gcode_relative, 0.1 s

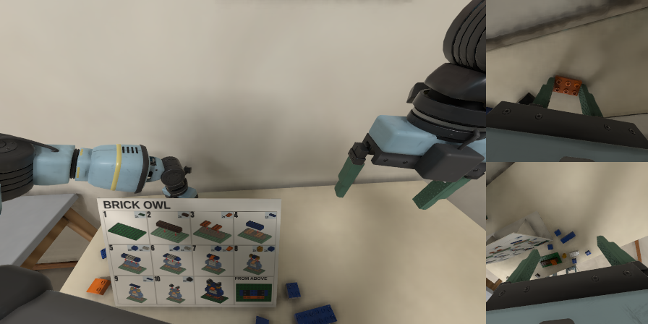R 397 -171 359, 0 0 -100, 0 -100 0, 110. L 509 303 12, 1 0 -100, -19 -98 0, 47. Base. Camera 193 16 568, 74 15 -65, 19 -98 0

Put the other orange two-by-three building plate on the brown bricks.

T2 G91 G1 X-0.1 Y0.1 Z1.3 A0.0 B0.0 C0.0 S36.7
